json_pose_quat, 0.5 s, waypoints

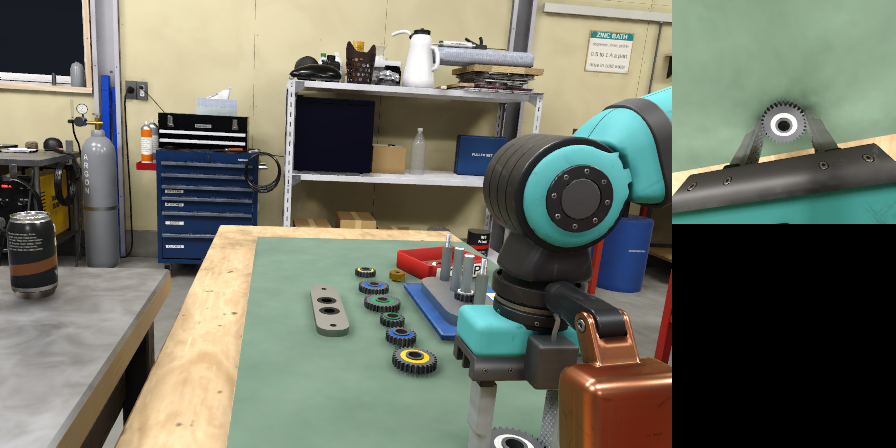R 623 -229 827, 0 0 -100, -94 34 0, 54. Camera 951 54 1098, -44 -87 -21, -90 44 5
{"arm": {"position": [0.623, -0.229, 0.827], "rotation": [0.001, -0.577, 0.817, 0.001], "gripper": 0.054}}

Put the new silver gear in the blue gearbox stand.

{"arm": {"position": [0.617, -0.239, 0.921], "rotation": [0.001, -0.577, 0.817, 0.000], "gripper": 0.044}}
